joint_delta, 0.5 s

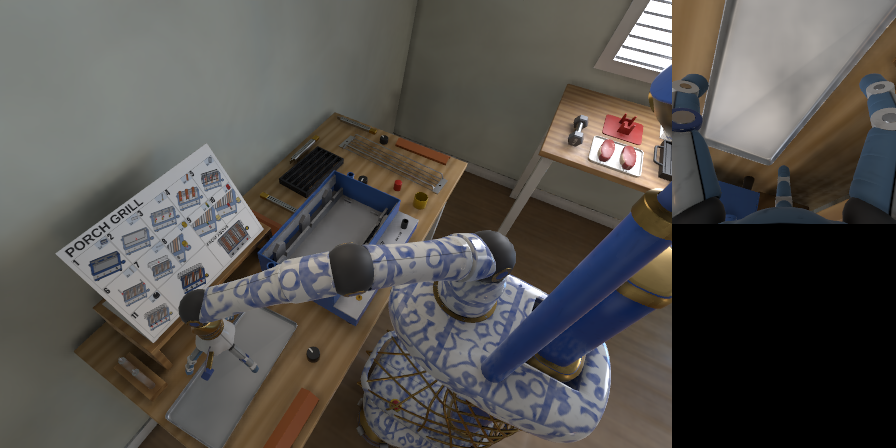R joints -52 68 -21 53 22 62 29, 513 421 76, 0 -2 -100, 100 8 -1, 142, tips 0 -92 141, 80 46 141, -80 46 141. Torso joints 580. Base. Camera 114 576 1020, 32 -55 -77, -85 -53 3

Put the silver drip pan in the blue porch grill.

R502509503500503485497500t500500500i500500500m500500500 B500500500
